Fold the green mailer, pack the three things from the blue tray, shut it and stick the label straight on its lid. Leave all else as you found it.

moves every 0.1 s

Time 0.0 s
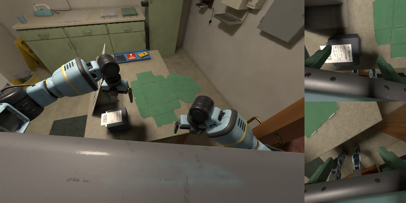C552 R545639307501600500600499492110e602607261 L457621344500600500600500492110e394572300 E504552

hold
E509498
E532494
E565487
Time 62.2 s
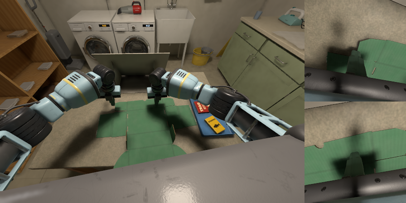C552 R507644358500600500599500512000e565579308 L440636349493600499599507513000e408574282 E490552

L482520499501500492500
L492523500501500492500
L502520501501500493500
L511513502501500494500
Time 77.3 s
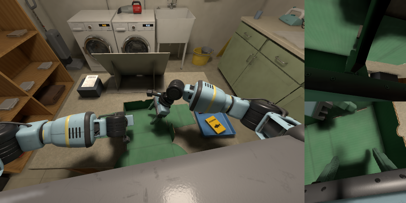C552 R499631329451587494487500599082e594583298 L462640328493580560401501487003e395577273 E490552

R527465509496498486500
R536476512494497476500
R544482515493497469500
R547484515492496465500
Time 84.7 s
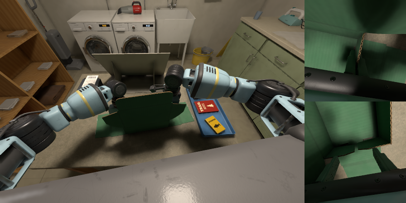C552 R522626337499600500484499599082e592569306 L463641317507592462401501484003e410579280 E490552

hold
hold
R501510500502500500496
hold
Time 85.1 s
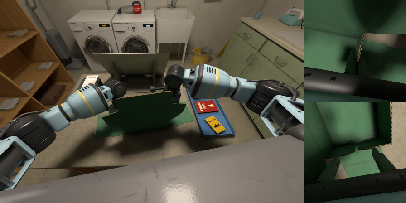C552 R522627337499600500484500599079e592569306 L463641317507592461401501484003e410579280 E490552

hold
R501510501502501499500
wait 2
L500501501500500500500
hold
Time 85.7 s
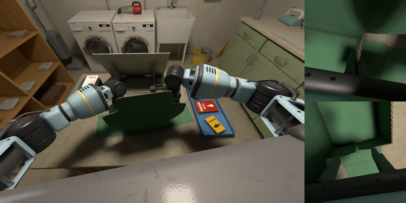C552 R522627336499600500484500599075e592569306 L463641317507592461401501484003e410580280 E490552

R501510501
hold
L500500501500500500500
hold
hold
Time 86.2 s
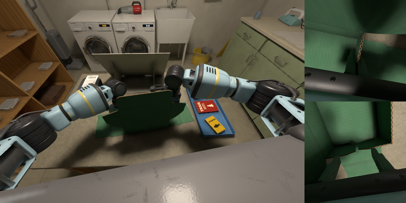C552 R522627336499600500484500599075e593569306 L463641317507591460401500484003e411580281 E490552

L500501501
L500501501501500500524
hold
hold
L500501501500500500500
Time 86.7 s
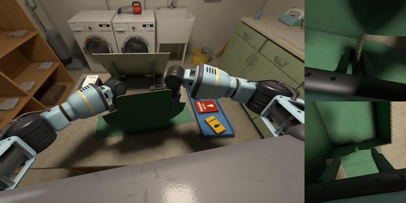C552 R522627337499600501484499599075e593569306 L463641317507592461401501484027e410580281 E490552

L499501502499500500500
L498503510496500500500
L497504518491500499500
L499503515492501499500
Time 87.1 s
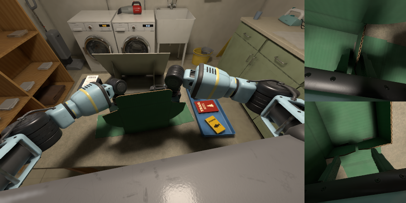C552 R522627337499600501484499599075e593569306 L463642320507589455401500484027e416579283 E490552

hold
L500501501500500500500
L499500501500500500474
hold
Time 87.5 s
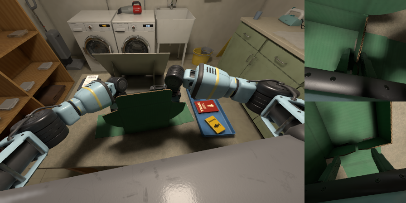C552 R522627337499600501484499599075e593569306 L462642322507587452401500485026e420578284 E490552

hold
hold
hold
L501501500
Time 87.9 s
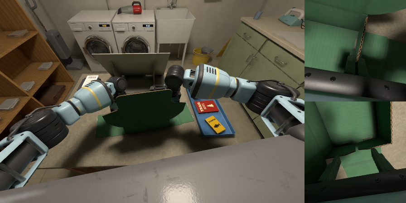C552 R522627337499600501485499599075e593569306 L462642322508587452401500484003e419578284 E490552

L501501500
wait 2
R502500500
R504491501501499499496
R516486504501492500500
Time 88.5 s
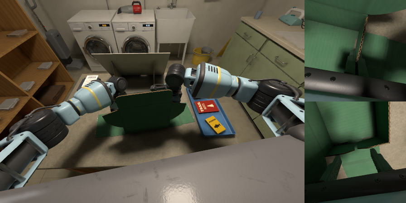C552 R523624336499600501482499598071e593569305 L463642322508587452401500484003e419578283 E490552

R528487506501483500496 L499501499
R531496507500471500500 L495501498
R527504507500460500496 L490501498
R525508507500454499500 L485501497
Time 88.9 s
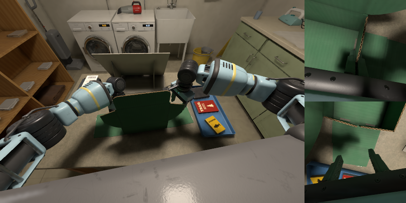C552 R536623339499600501438498579063e602565302 L460642321507587452401500485003e417578283 E490552

R524509507500451499496 L481501496
R524509507500451500500e514493494 L480501496
R524509507500451500496e513493493 L482501497
R525509507500451500500e512495493 L487501497
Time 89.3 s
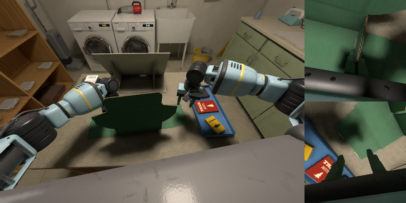C552 R546626343499600500402499517055e608563299 L452642320507587452401500485003e411579281 E490552

R523509506500454500496 L491501498
R514506503500471500500 L496503499
R505502501500490500496 L498503500
hold
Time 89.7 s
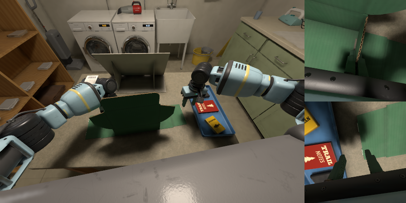C552 R551628344499600500402499482047e611562297 L450642319507587452401500485003e409578280 E490552

R500501500500500499496
hold
R499500500500500500496
hold
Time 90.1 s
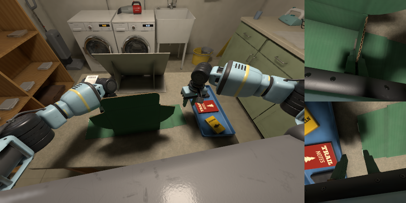C552 R551628344500600500402500482039e611562297 L450642319507587452401500485003e409578280 E490552

R499500501500500500496
hold
R500500500500500500496
R500501500
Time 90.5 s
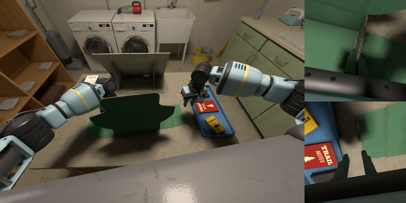C552 R551628344500600500402500482031e611562297 L450642319507587452401500485003e409578280 E490552

R500501500499500500496
hold
R499500501500500500496
hold
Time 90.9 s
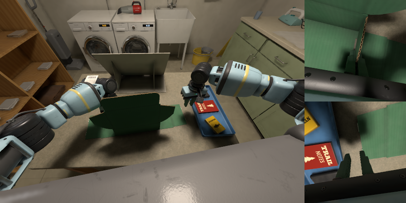C552 R551628344500600500402500482023e611562297 L450642319507587452401500485003e409578280 E490552

R500500500500500500496
R500500500
R500500500500500500496
hold
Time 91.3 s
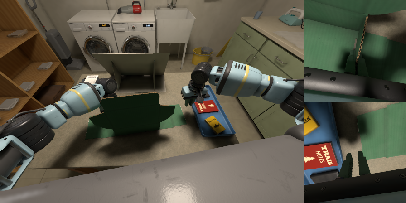C552 R551628344500600500402500482015e611562297 L450642319507587452401500485003e409578280 E490552

R500501501500500500496
hold
R499500500500500500497
R499500500
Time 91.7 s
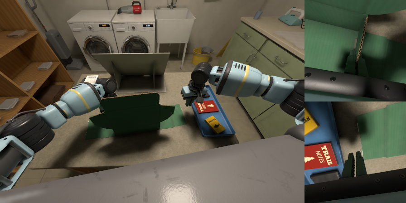C552 R551628344500600500402500482006e611562297 L450642319507587452401500485003e409578280 E490552

R500500500500500500497
R500506499500501500494
R501521494500502500500
R501532491500502500500
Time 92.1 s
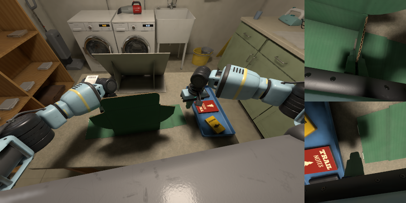C552 R552634342500600500401500484000e611564297 L450642319507587452401500485003e409578280 E490552

R500531492500502500500
R499525495
R499521497500501500500
R497515499
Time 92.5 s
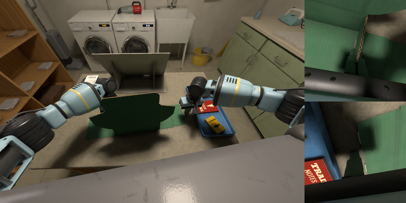C552 R551644340500600500401500486000e611569296 L450642319507587452401500485003e409578280 E490552

R495506500
R491505499
R487505498
R485503498
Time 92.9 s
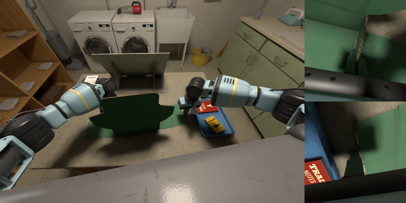C552 R549644340501600500401501487000e609569297 L450642320508587452401500485003e409578280 E490552

R489499498499499504500
R494493499499499506500
R495485500498499509500
R493478500498500513500e513490494
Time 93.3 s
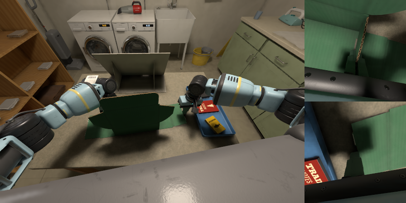C552 R548640339491600498401491486000e611569295 L450642319507587452401500485003e409578280 E490552

R491474499498500516500
R489473499497500520500
R486475498495500528500
R482481498495500532500
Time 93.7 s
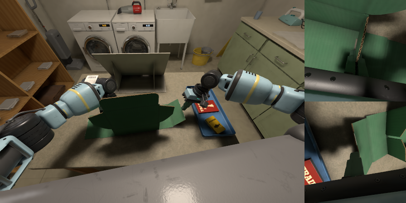C552 R543630338458591493410458487000e618566290 L450642319508587452401500485003e409578280 E490552

R478494497496500529500
R476502497497500519522
R479502497499500503500
R493494499502500489540e494490511
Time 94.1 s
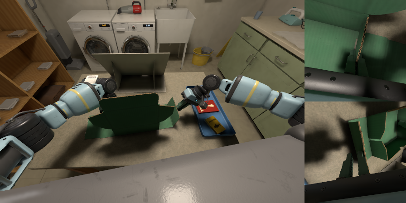C552 R534629337443582491419442488020e619571288 L450642319508587452401500485003e409578280 E490552

R516482503503500482531e501477508
R530475506503500481535
R525476505503500483500 L502504500
R514485502502500486500
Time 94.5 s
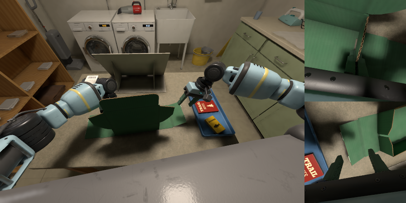C552 R544620339465594495407465487062e620562290 L450642320507587451401500485003e410578281 E490552

hold
hold
R501500501500500499500
hold
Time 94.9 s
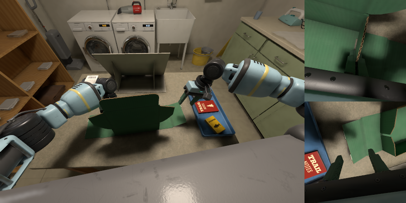C552 R544619339469595495406469486062e619561291 L450642320507587451401500485003e410578281 E490552

hold
hold
R490506499501500497516
R482514497501500493518
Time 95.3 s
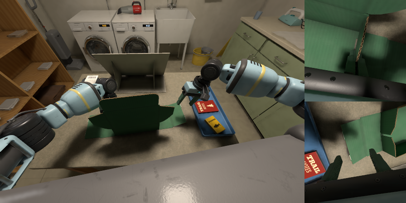C552 R542621339473596496405472486074e617561293 L450642320507587451401500485003e409578281 E490552

R483526497
R491536499
R498540500500500502500
R500536500500500503478
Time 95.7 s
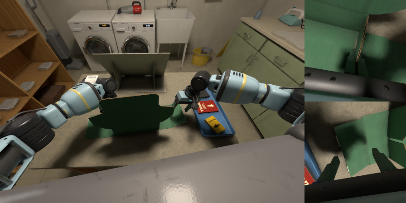C552 R538636338474596496404474486080e612567295 L450642320507587451401500485003e410578280 E490552

R498517500500500500500
R493498499500500497460
R489488499502500493471e489492512
R485488498502500490462
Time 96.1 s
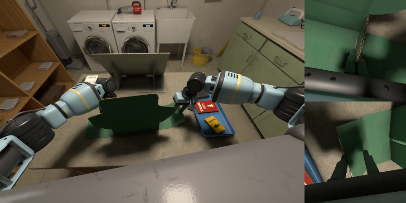C552 R536635338481598498403481486030e610568297 L449642320507587452401500485003e409578280 E490552

R483492497501500488500
R484494498502500487477
R487497498502500487500
R492500499502500488500
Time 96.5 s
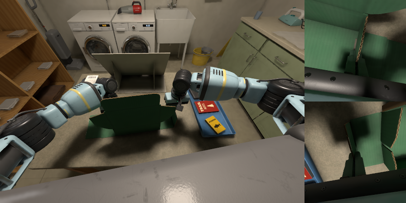C552 R529632337498600500401498485003e599566304 L450642319507587452401500485003e410578281 E490552

R499502500501500492500
hold
hold
R499495500501501493500
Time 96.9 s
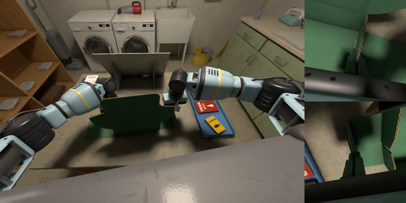C552 R528632336503600501401503485002e596566305 L450642319507587452401500485003e410578281 E490552

R495486500502500487500
R490479499502500486500
R487476498501500490500
R482475497501500493500
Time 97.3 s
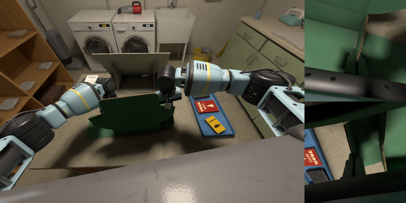C552 R524623336521598503403521486002e586562310 L450642319508587452401501485003e409578280 E490552

R477475497500500495500
R473480496500500498500
R471484496
R472490496e476494504
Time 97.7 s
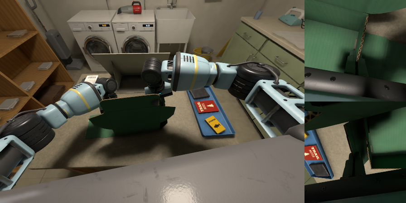C552 R512615334525597503404525486002e574558314 L450642319507587451401500485003e409578281 E490552

R475495497500500501520e479495503
R485499498
R494501499
hold
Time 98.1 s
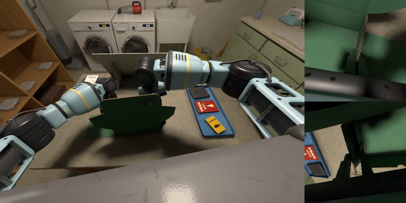C552 R507614333524597503404524486022e568557314 L450642319507587452401500485003e410578280 E490552

R504499501500500503508
R522495504498500512500
R542490508496500522500
R555490509496500527506
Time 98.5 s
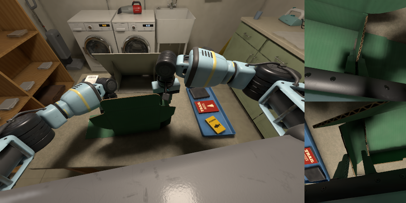C552 R519611335502600500401502486036e585558311 L450642319507587452401500485003e410578280 E490552

R559496509496500528500
R557505509495500527506
R550518508495500525500
R535530506496501524508
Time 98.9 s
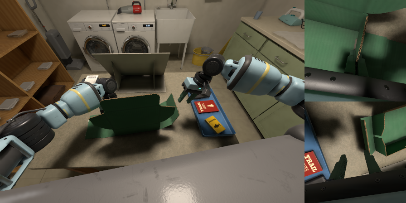C552 R542615338463593494408463487049e617562292 L450642319508587452401500485003e409578280 E490552

R506536502497501523500
R479535498497500522510
R458525494497500521500
R449514492497500519500
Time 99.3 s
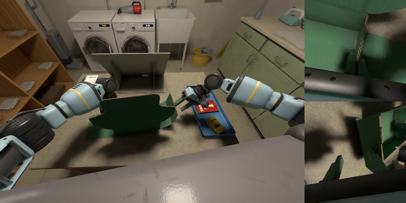C552 R535627337438578491423437489060e619572286 L450642319507587452401500485003e409578280 E490552

R447504492498500513500
R452499493499500506494e480511512
R462498494500500501500e482503513
R472499496500500498494
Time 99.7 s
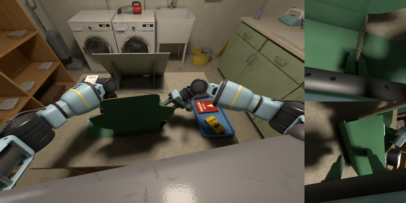C552 R515627335429569490432428490055e611578291 L450642320507587452401500485003e410578281 E490552

R477499497500500496500
R480500497501500493500
R484501497502499488500
R489503498502499483500
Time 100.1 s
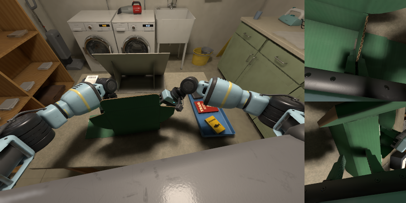C552 R505627333438578491423438489050e604577296 L450642320507587452401500485003e410578281 E490552

R494506499503500478500
R497510500504500474494
R500514500504500472500
R502517501504500471492
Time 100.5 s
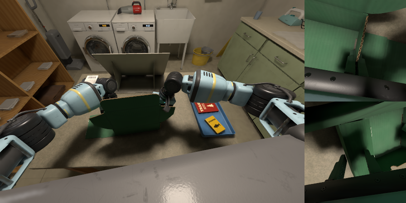C552 R504631333472596496405471487042e592572305 L450642320507587452401500485003e410578281 E490552

R502519501504500471500e456490518
R501519501504500475500e458493514
R502519501503500486500
R504518501501500495494
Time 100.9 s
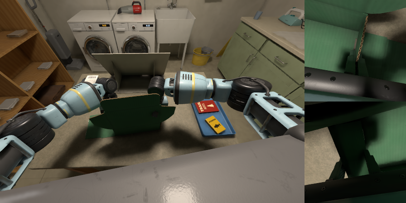C552 R505639333500600500401500486037e577569310 L450642320507587452401500485003e410578281 E490552

R507514501
R508507501499500500493
R507501501
R509499502500500499489
